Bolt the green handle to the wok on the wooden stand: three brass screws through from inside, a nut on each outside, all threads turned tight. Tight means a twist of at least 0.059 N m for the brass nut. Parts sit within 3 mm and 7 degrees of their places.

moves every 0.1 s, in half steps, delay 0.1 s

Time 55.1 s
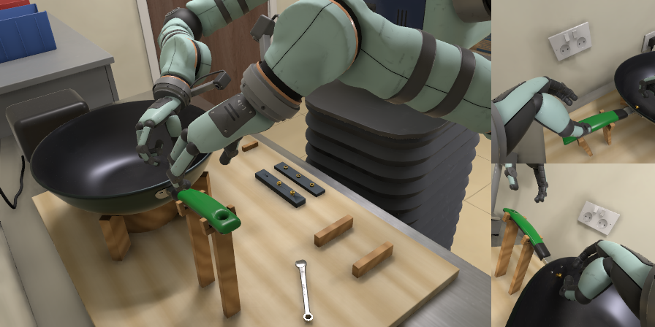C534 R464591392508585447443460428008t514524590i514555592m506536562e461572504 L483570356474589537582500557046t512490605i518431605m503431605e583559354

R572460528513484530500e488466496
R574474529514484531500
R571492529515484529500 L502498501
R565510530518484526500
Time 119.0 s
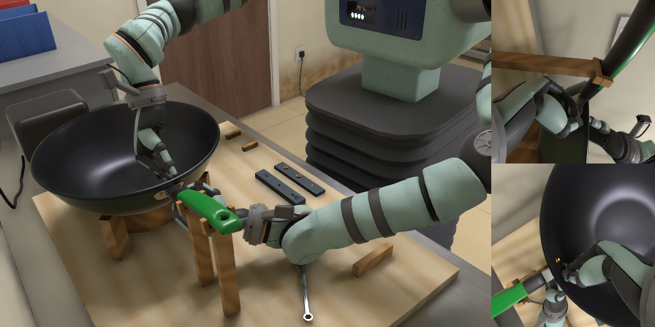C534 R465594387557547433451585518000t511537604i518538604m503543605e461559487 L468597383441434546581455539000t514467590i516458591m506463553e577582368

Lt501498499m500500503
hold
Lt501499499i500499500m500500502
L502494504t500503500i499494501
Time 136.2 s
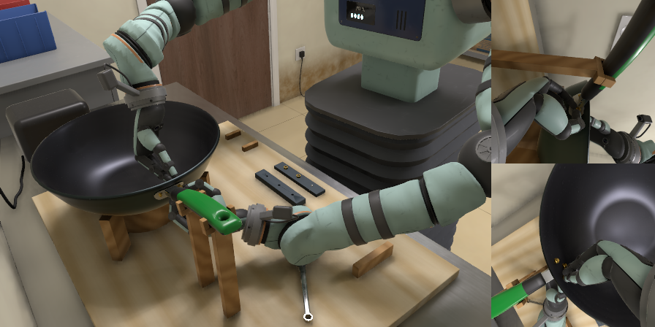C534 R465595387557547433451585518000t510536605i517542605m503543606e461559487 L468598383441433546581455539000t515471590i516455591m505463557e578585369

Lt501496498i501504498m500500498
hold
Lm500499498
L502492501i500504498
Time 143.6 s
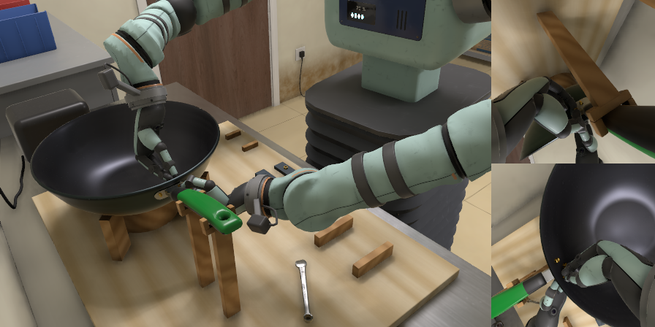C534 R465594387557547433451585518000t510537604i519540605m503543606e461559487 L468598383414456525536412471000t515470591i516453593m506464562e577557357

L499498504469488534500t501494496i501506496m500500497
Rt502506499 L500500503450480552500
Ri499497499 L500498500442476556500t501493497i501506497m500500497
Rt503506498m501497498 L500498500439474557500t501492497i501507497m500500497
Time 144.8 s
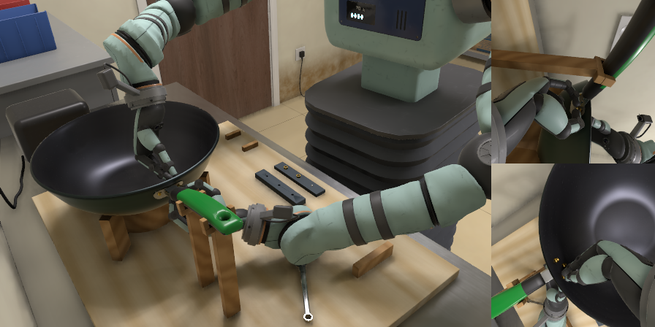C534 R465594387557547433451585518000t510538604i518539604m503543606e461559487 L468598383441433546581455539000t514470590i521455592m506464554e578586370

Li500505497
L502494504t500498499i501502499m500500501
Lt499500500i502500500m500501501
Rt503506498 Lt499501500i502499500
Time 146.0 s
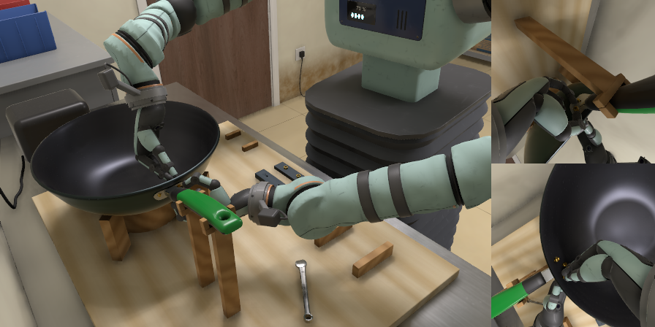C534 R465594387557547433451585518000t510538605i519539605m503543606e461559487 L468597384418449526547414480006t514474591i518447592m506464556e579562357

Lm499500504
Rt503499500i499502501m501498500 L502496501i498500500m499500503
hold
Rm501498499 Lm500500501
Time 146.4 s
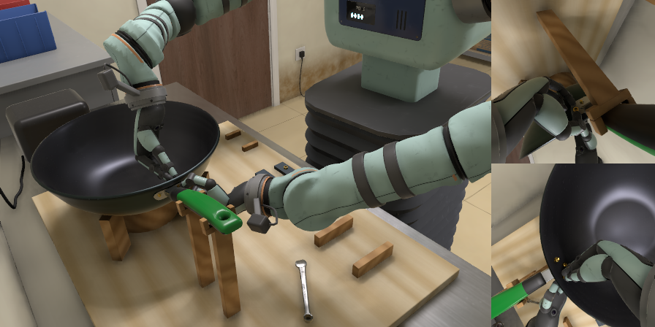C534 R465595387557547433451585518000t510538605i518540605m503544606e461559487 L468597383414456525537412470006t514474591i516447592m505464561e577558356

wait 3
Rt503501499
hold
hold
Rt503503500i500499500m500498499 L502498504t500497500i500504500
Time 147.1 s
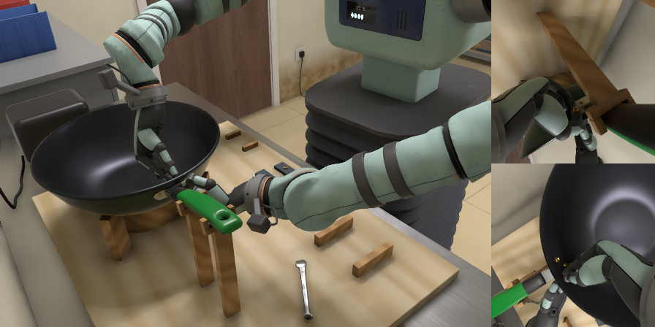C534 R465594387557547433451585518000t510536604i518540605m504543606e461559487 L468597383414456525537412471006t514474591i515447592m505464562e577558356

L502500504t500496500i500506500
Lt500496500
Rt503502499i500501500 L502498501i501506500
Lt501502500i501506499
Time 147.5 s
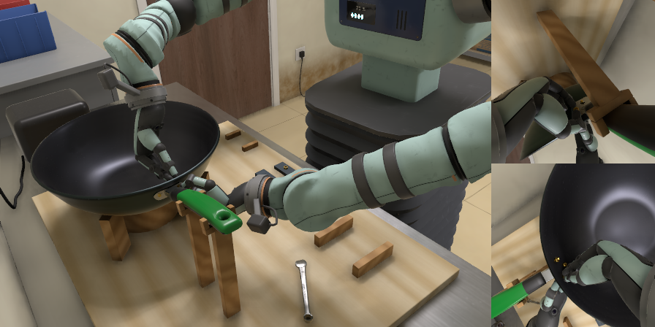C534 R465594387557547433451585518000t510537605i518540605m503543606e461559487 L468598384414456525537412471001t514471591i515451592m505464562e577558357

Ri499500500 L502498501496498505500t500501499i500501499
Rt503504499i500499500m500497499 L500498503476490525500t501497497i501503497m500500499
Ri500498499 L500498503454482548500m500500498
L501498498443478557500t500495499e514600538
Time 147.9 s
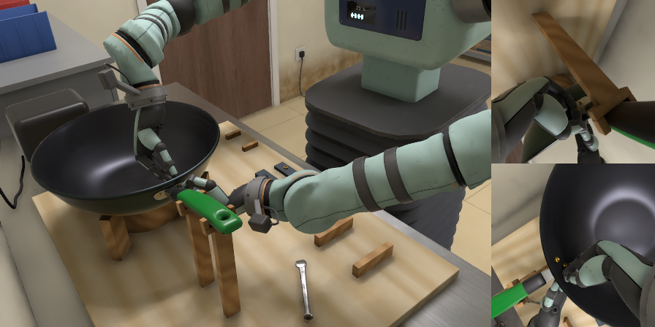C534 R465594387557547433451585518000t510537604i517541605m503543606e461559487 L468598384417451526544413479000t515472590i516454591m505464562e579564358

Rt503503500i500499500 L501498498439476557500t500495499i500503499m500500498
Rt503507499i499495498m500495498 L500498500437474555500i500504498m500500498
Rt503502499i499500500m500498498 L499498502442474549500t501494498i501505498m500500497
Rt503501499i500501500 L500498503464482530500
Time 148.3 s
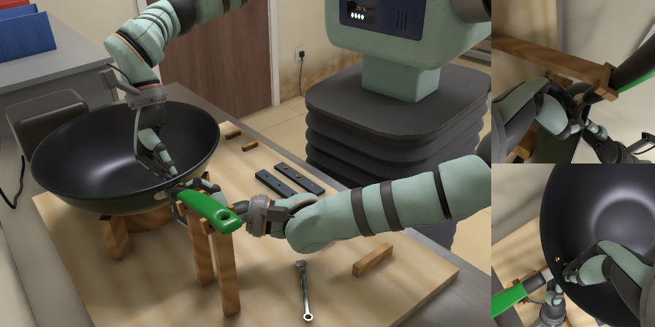C534 R465594387557547433451585518000t510537605i518540605m503543606e461559487 L468597383438434542578445529000t514470590i516454591m505464559e579585369

Rm501498499 Lt501493497i501507497m500500498
Rt503503499i500499500
Rt503506499i500498500m501497499 Lm500500498
Lt501496498i501504499
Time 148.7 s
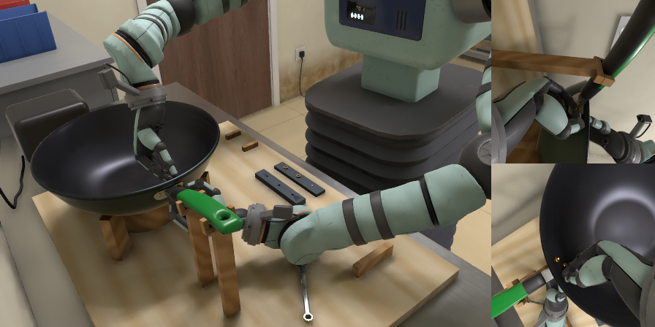C534 R465594387557547433451585518000t510537604i518540605m503543606e461559487 L468598383441433546581456539000t514470591i516455591m505464557e578586370

Rt503504499 Lt500498499i500501499m500500499
Rt503502500i500501500m500498499 L502494504t500501500i500499500m500500501
Li500498500
Rt503502499i499500500 L503494502502502497500t500503500i500498500
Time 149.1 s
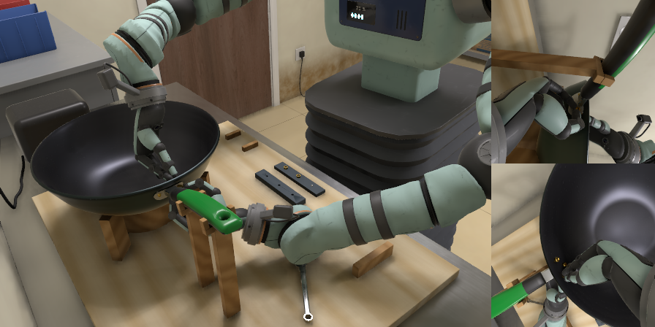C534 R465594387557547433451585518000t510537604i518540605m504543606e461559487 L468597384441433546581455538000t514471591i516454591m505464555e579587370

Rt503503499 L503494502526512479500t500503500i500497500
L503496502552522459500t500504500i499496500
L504496501562524449500t500502500i499496500
L506494502560524445500m500500501
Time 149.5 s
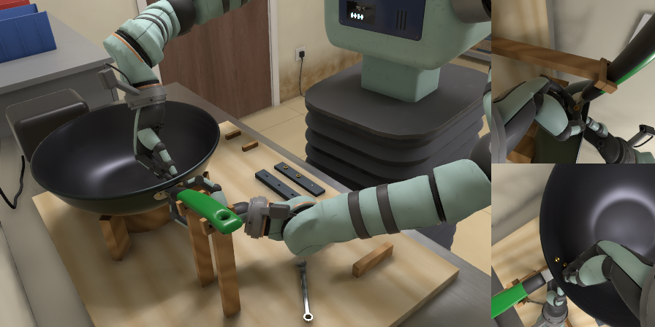C534 R465594387557547433451585518000t510536604i517541605m504543606e461559487 L468597384432436536572432515005t514474591i515450591m505464556e582579363

L505494504558524444500i500498500m500500503
L503494502553522444500t500499500m500500504
L502494501531514466500m500500504
L501494498509504489500m500500503
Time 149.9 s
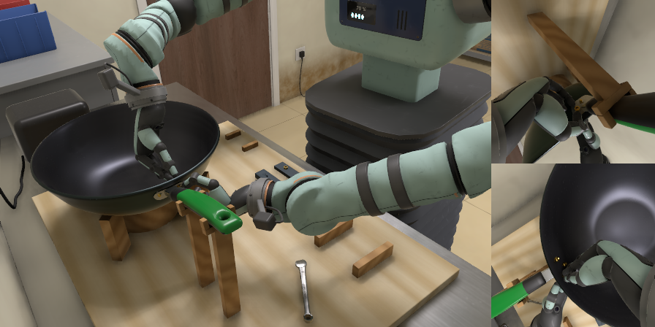C534 R465594387557547433451585518000t510536604i517540605m504543606e461559487 L468597384416452525542413475006t514474591i515448591m505464559e579562357

hold
Rt503503499
Lt500498500i500503500
L500498503500500500500t500496500i500505500
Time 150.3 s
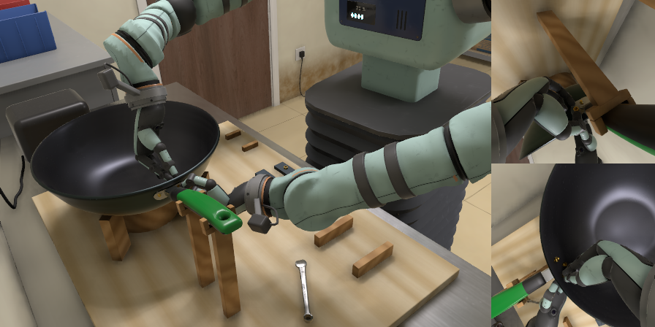C534 R465594387557547433451585518000t510536605i517540605m504543606e461559487 L468597383414456524537412471006t514474591i515447592m505464562e577558356

L499500504t500496500
Rt503504499 Lt500496500i500505500
L503498502t500502500i500505500
Li500505500
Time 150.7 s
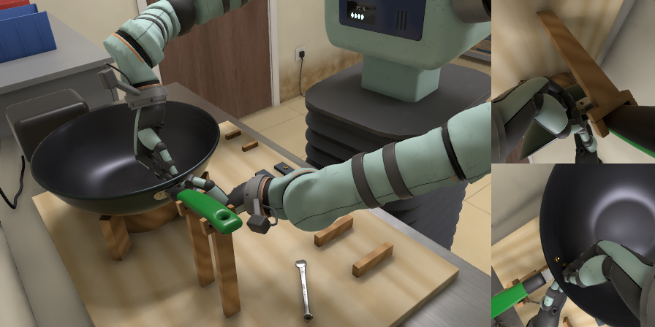C534 R465594387557547433451585518000t510536604i517540605m504543606e461559487 L468598383414456524537412471000t514471591i515453592m505464562e577558357

L500498503496500505500t500499499i500501499
Rt503509498i500494497m500495498 L499498504475492526500t501495498i501503498m500500499
Rt503504499i500499499m500498498 L499498502454482548500m500500498
Rm500498499 L502498497442476556500t501495498i501504498
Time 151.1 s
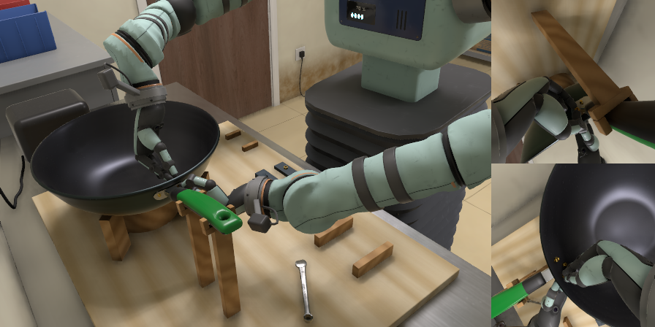C534 R465594387557547433451585518000t510536604i517540605m503543606e461559487 L468598384417451527545413479000t514472591i516455591m505464562e579564358

R502496501 L502498497439474557500t501495498m500500498
Rt503504499i500499500m500497499 L500498497439474554500t501494497i501505497m500500497
Rt503505499 L498498499442474549500i501506496
L502498501464484530500t501493497i501507496m500500497
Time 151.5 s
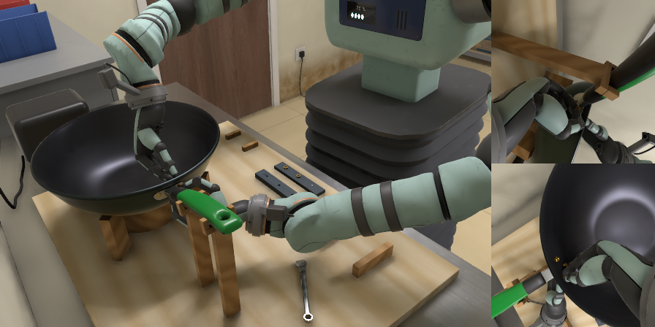C534 R465594387557547433451585518000t510537604i518540605m503543606e461559487 L468597384438434542578445529000t515470590i516454592m505464558e579586369

Rt503503499 L504496501489494511500
Ri500499500 L504496501
Lt500492496i501509495m500499498
Lt501491495
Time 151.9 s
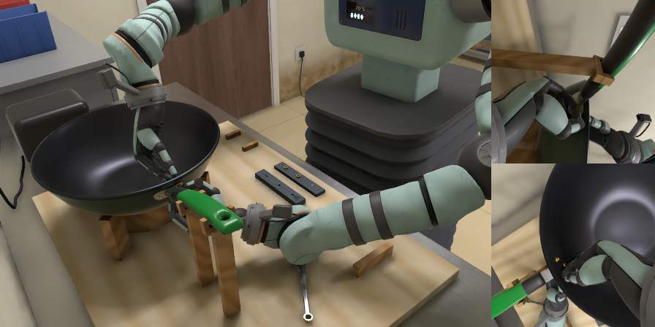C534 R465594387557547433451585518000t510537604i518540605m503543606e461559487 L468597384442433546581456539000t515470591i516454592m505464556e579587371

Rm501498499
Rt503502500i500501500 Lm500500498
Lt500496498i498505497m500500499
L504492501t500501500i499500500m500500501
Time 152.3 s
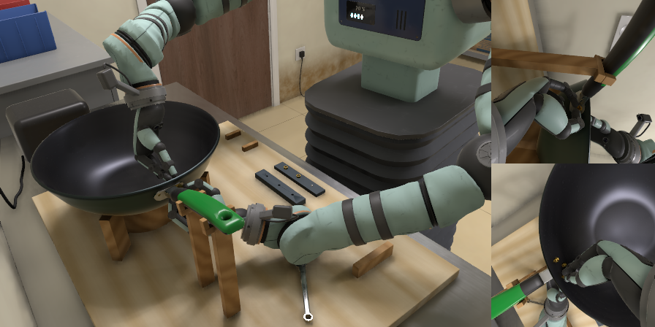C534 R465594387557547433451585518000t510536604i518540605m503543606e461559487 L468598384442433546581456538000t514470591i520455592m505463554e579587371

Rt503501500m500499499 Li500499500
Ri500502501 Lt501502500i501498500
L503496502519508485500t500503500i500497500
L503494502545520464500t500505500i500494500m500500501
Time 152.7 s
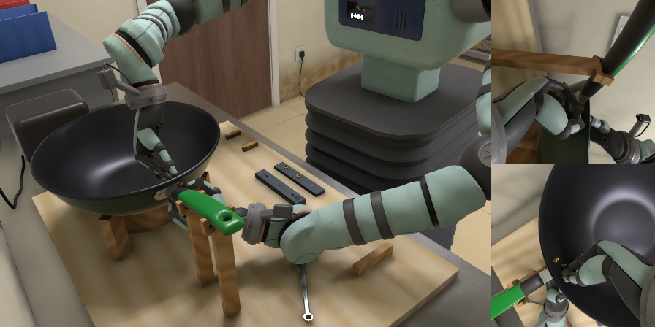C534 R465594387557547433451585518000t510536605i518540605m504543606e461559487 L468597384441433545581454537001t515471591i519453592m505463555e580586369

Rt502503499i499500500m500498499 L505494504558526451500t500503500i500493500
L505496504560526445500t500501500i500494500
Rt502508499i499494498m500495499 L505496504559524442500i498498500m500501502
L503494502557522443500m500501504
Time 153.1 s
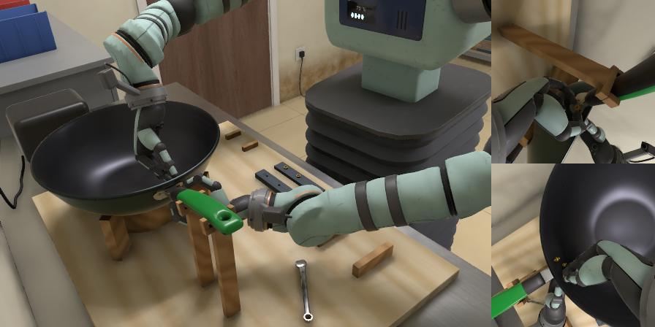C534 R465594387557547433451585518000t510536605i517542605m503543606e461559487 L468597384426440531563423501007t515474591i519447592m505463556e582576362

Ri500494498 L503494500539514459500i497501500m500500505
L503494500515506481500m500500504
Lm500500503
Li499501500
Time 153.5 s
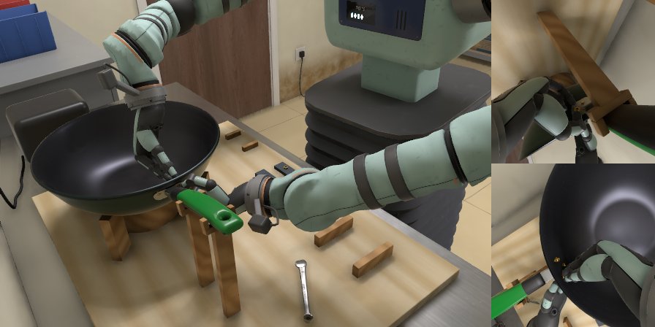C534 R465595387557547433451585518000t510537605i518540605m503542607e461559487 L468598383414456524537412470007t514474591i516447592m505463561e578559356

L502496501
Lt500499500i499503500
L500498503t500496500i500505500
Li500505500
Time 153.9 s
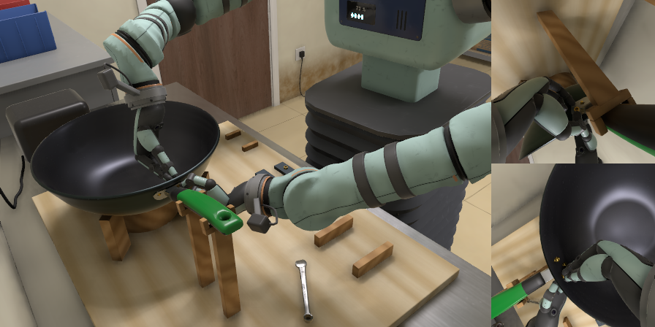C534 R465594387557547433451585518000t510537605i518540605m503542607e461559487 L468597383414456525536412471006t514474591i515448592m505464562e578558356

L503498502t500496500i501506500
L503498502t500497500i501506500
Lt500502499i500504499
L500498503498500503500t501498498i501503497
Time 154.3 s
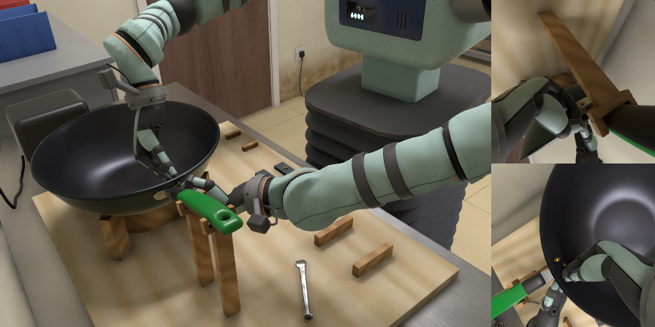C534 R465594387557547433451585518000t510537605i518540605m503542607e461559487 L468598383414456525536412471000t514471591i516454593m505464562e577559357

L499498504479492524500m500500498
L500496503456484547500t501494498i501503498
L501498498442478556500m500500497
L501498498439474557500i500504499e500586546
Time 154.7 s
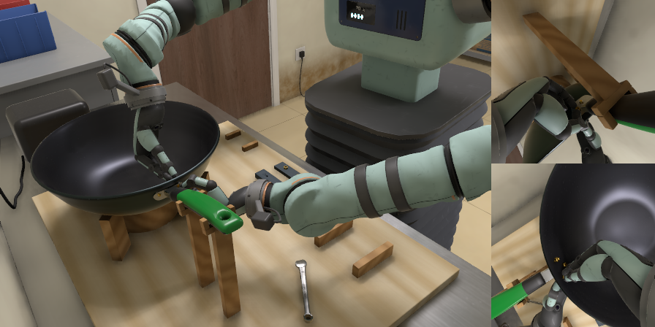C534 R465594387557547433451585518000t510537605i518540605m503542607e461559487 L468597384423443530558419493000t515471590i516455591m505464561e581576361

L500498500437472555500t500494498i500505498m500500497
Rt503507498 L500496500440474552500i501506497
Rt503500499i500502500m500499498 L500496503462482534500t500494497i501507497m500500498
L502496504486492512500t501493496m500500498
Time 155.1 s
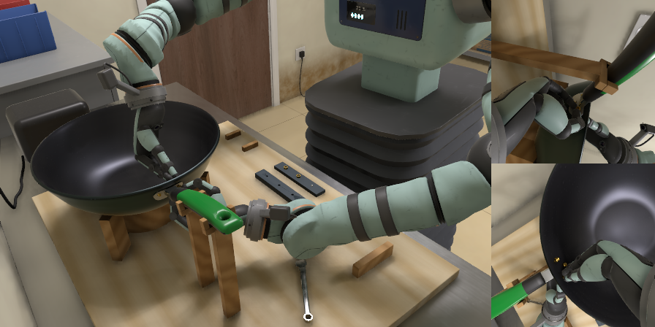C534 R465594387557547433451585518000t510537605i518540605m503542607e461559487 L468597383440434544580449533000t515470591i516454592m505464558e579585369

Lt501492496i502508496m500500498
Lm500500498
Rt503503499i500501500 Lt500495497i500505497m500500498
Ri499500500m501498499 Lt500496498i497504498m500499498
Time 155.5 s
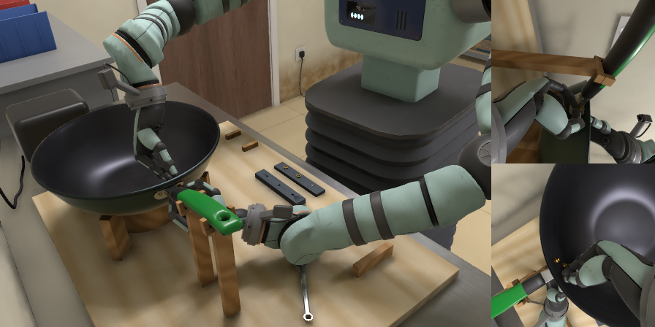C534 R465594387557547433451585518000t510536604i518540605m503543606e461559487 L468598384441433546581456539000t515470591i519455592m505464556e579587371

Rt503504499 L500492503
L500492503t501494497i500505497m500499499
Rt503505499i500499500 L500492503i501506497
Lt502492496i502507497
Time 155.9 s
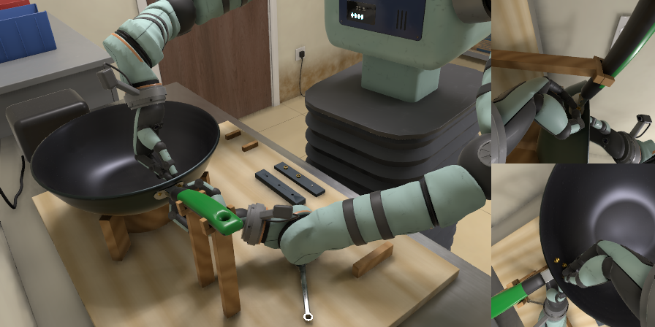C534 R465594387557547433451585518000t510536604i517540605m504543606e461559487 L468597383441433546581456539000t514470591i516455592m505463554e579587370

Lt502491495i502508496m500500499
Lt502490495
Lt501491495i499509495
Rt503507498i500495498m500495498 Lt501496498i497505497
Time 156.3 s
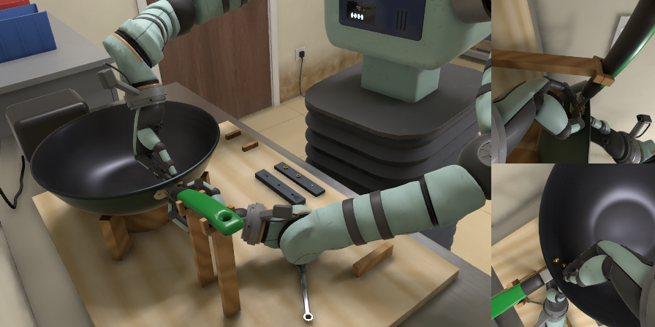C534 R465594387557547433451585518000t510537604i518541605m504543606e461559487 L468597384441433546581456539000t514470590i520455592m505462553e579587370

Rt503509498i499493497m500494498 L503492502t501500500i498500500m500500501
Rt503506499i500497499m500497499 Lt501501500i499499500
Rt503508498i499494498m500495498 Lt501502500i500498500
Rt503501500i499500500m500498499 L502494504517508488500t500503500i500497501
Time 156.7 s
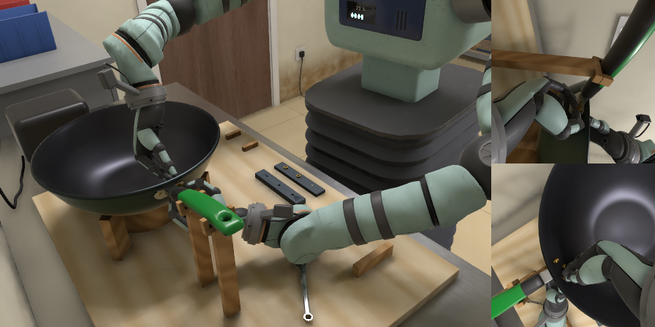C534 R465594387557547433451585518000t510538605i518541605m503543606e461559487 L468597383441433546581456539000t514471590i518455591m505463553e579587370

Ri500499500 L502492504544520466500t500504500i500495501
Rt503499500i500501500m501499499 L505494504558526451500i500494501
L505494504559524447500t500501500i500494501
L503494502558524444500m500500501
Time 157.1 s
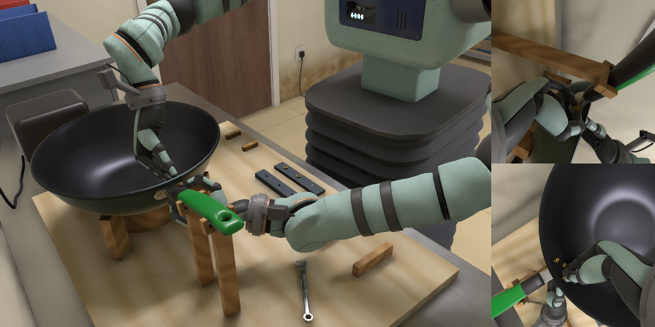C534 R465594387557547433451585518000t510536605i518541605m503543606e461559487 L468597384432436535572432513005t514474590i518450592m505462553e581580364

Rt502502499 L502494504558524441500i498498500m500501504
L502494501542516454500i498500500m500501506
Ri500501500 L504496498m500501506
Rt502504499m500498499 Li498501500m500500505
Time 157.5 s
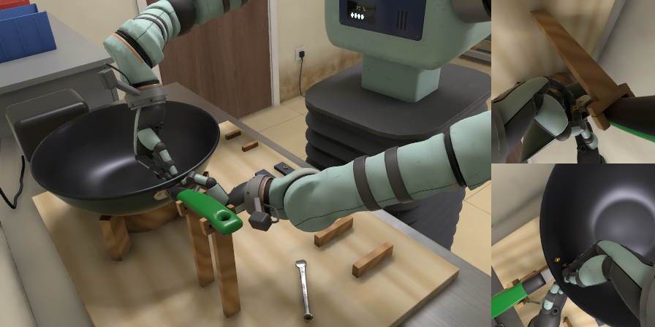C534 R465594387557547433451585518000t510536605i518540605m504543606e461559487 L468597383414454524539412472007t514474590i517447592m505463557e578560357

Ri499500500
L502496501500500500500
Rt503508498i500496498m500495498 L500496503
Rt503509499i500495498m500495499
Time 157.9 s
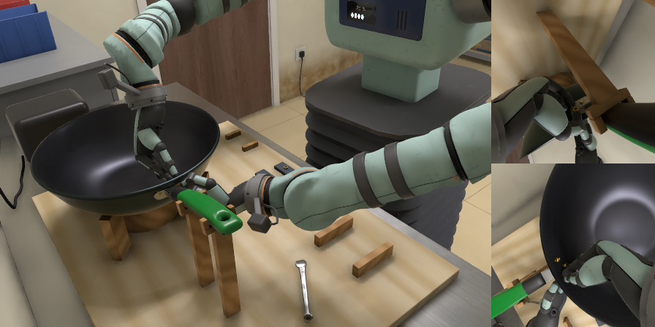C534 R465594387557547433451585518000t510536604i517540605m503543606e461559487 L468597383414456524537412470006t514474590i515448592m505464562e578558356

Rt503503499i500501500m500499499 Lt500497500i500504500m500500501
Rt503501499i500503501 L503498502t500496500i500505500
Rt503501499 L502500504i500505500
Lt501497500i501505500
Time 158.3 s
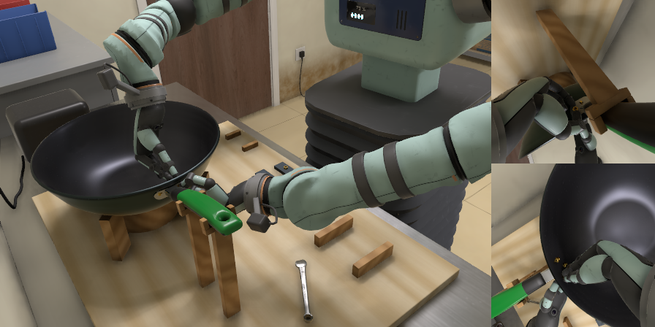C534 R465594387557547433451585518000t510536605i518540605m503543606e461559487 L468597383414456524537412470003t514472590i515450592m506464562e577558357

Rt503504499i499500500 Lt501502500i501505499
Rm500498499 L502496501t500501499i500501499
L502496501492498507500t500497498i500504497m500500499
L500498503470490530500t501491496i501506496m500500497
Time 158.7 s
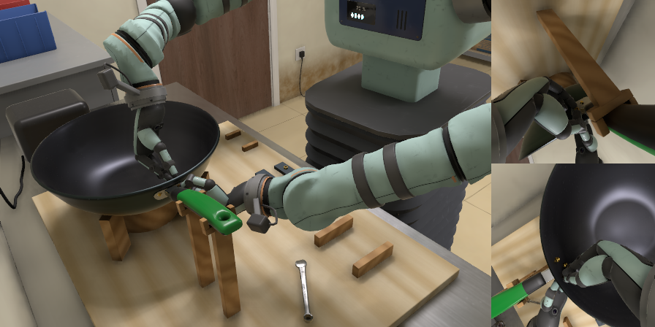C534 R465594387557547433451585518000t510536605i517541605m503543605e461559487 L468597384414456524537412470001t515472591i516454592m506464563e577559357

L499498502451482551500t501492497i501505497
Rt503507499i500494498m501495499 L500498497443476557500m500500497
Rt503509499 L501500498439474557500i501506497m500500497
L501500498436472554500t501492496i502507496
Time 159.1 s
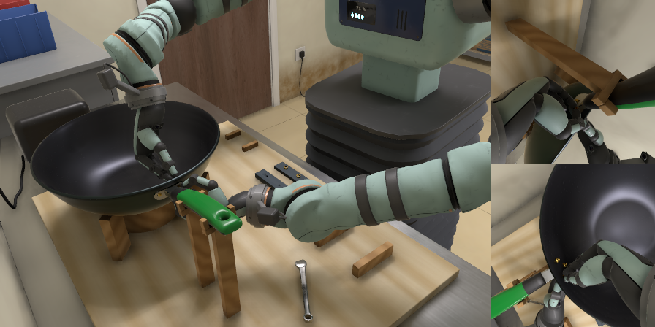C534 R465594387557547433451585518000t510536605i517541605m503542606e461559487 L467597384427439532565424503000t515470590i516454591m506463560e581577362

L500498500445476546500m500500497
L502498501471486525500t500491496i501509495
Rt502500499i500501500m500500498 L503496500491494508500t500491496m500500497
hold
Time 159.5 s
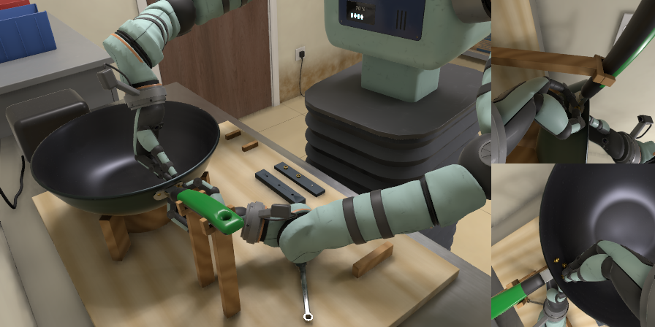C534 R465594387557547433451585518000t510537605i518540605m504542607e461559487 L467597384441434546581455538000t515470590i519454592m506463556e579587371

Rm500499499
Rt503510498i500495498m500495499 L506494499t502493497m500499498
Rt503512498 Li497505497m500499499
Lt502502501i496500499m500500503
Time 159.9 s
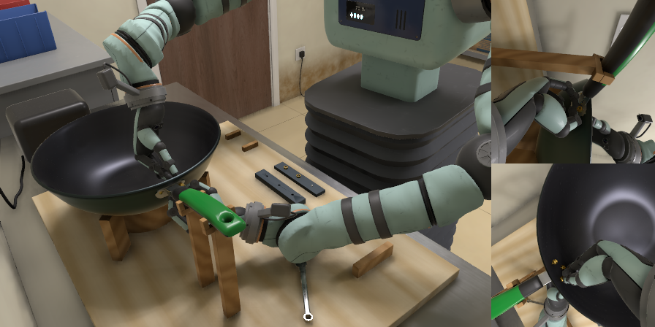C534 R465594387557547433451586517000t510534605i518538604m503542606e461559487 L467597384441434546581456539000t513464587i521458591m506463554e579588371

Rt503510497i499498499 L507494500t501507502i495493500m500500506
Lt502510502i496490500m500501508
Ri500498499 L503496502513506490500t501508502i498491501
Rt503508498 L502496501537518471500t501507502i498495501
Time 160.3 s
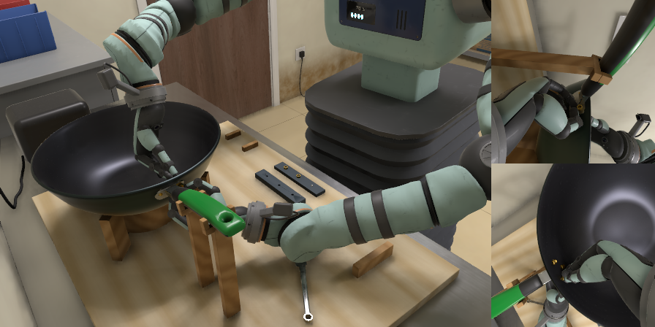C534 R465594387557547433451585518000t510536605i518538604m503542606e461559487 L468597384441433546581456539000t514468589i516452591m506463559e579588371

Rt502500499i501505501m500500499 L503496502557524455500t500502501
Rm500501499 L505494504560524448500
L505492504560524445500
L504492505558524441500
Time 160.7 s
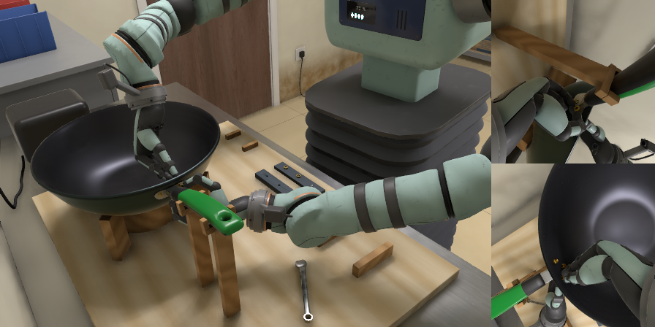C534 R465594387557547433451585518000t510535605i519539604m503542606e461559487 L468597384428439532566425505006t514474590i515447592m506464562e582578363

Rt502503499i500502500m500498499 L503494502545518451500
Rt502504499i500501500 L501496498522508474500
Rt502505499
Rt503505499i499501500m501498499
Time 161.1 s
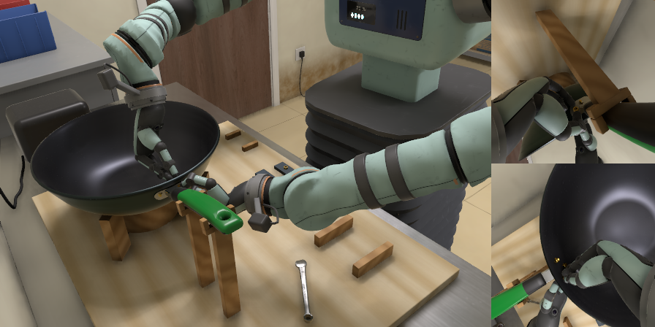C534 R465594387557547433451585518000t510535604i518539604m503542605e461559487 L468597383414456524537412471006t514474591i515447592m506464562e578559357

Rt503504499 L503494502
Rm501499500
Rt503509499i500496499m500495499 Lt500498500i500501500
L502498504t500494500i501505500
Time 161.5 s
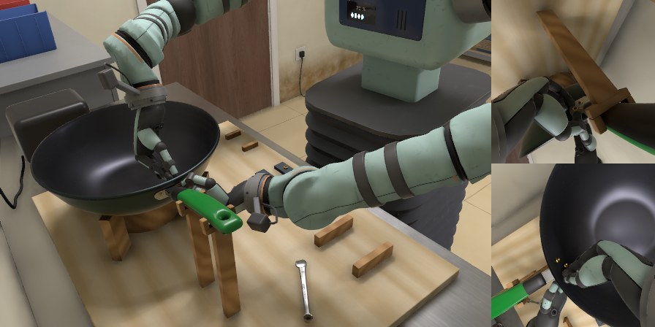C534 R465594387557547433451585518000t510535605i517539604m504543606e461559487 L468597383413456524537412471006t514474591i515447592m506464562e578559356

L502500504
Rt503501499i500502501m501500499 Li501505500
Rm501500499 Lt500502500i500505500
Lt500500499i500502499
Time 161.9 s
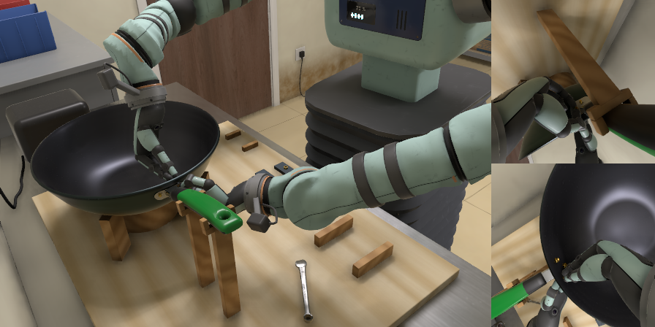C534 R465594387557547433451585518000t510537605i518541605m503541606e461559487 L468597384414456524537412471000t514469591i516452592m506464562e578559357

Rt502501500 L502496501499500502500t501496497i501505497m500500498
Rt502503499i499499499m500499499 L500496503483494519500t501491495i501507495m500500497
L499498504459486544500i501507495
L500500500445480556500t501490495i502508495m500500497
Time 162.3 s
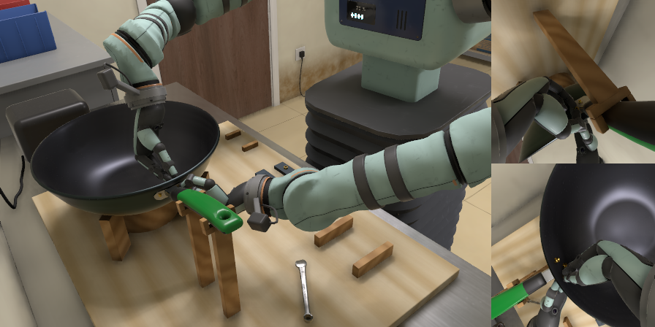C534 R465594387557547433451585518000t511536605i518541605m504543606e461559487 L468597384416452525542413476000t515470590i516454591m506464560e579563357

Rt502505499i500496499m500496499 L501500498439476557500i502508496m500500497
Rt501508499i500494499m500495499 L501498498439472554500
L500498497440472552500m500500497
L500496500456480537500t501491496
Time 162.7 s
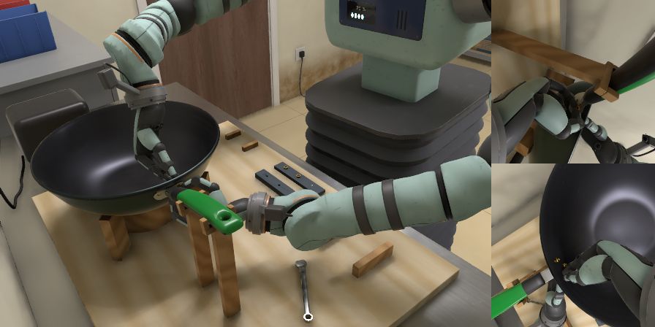C534 R465594387557547433451585518000t512537605i518541605m503542606e461559487 L468597384434435539575437521000t514469590i518454591m506464557e581583366

Lt501494497i498505497m500500497
Rt502499500i499502501m500500499 L503496502498498503500t501495498
Lt501496498i498504498m500499498
hold
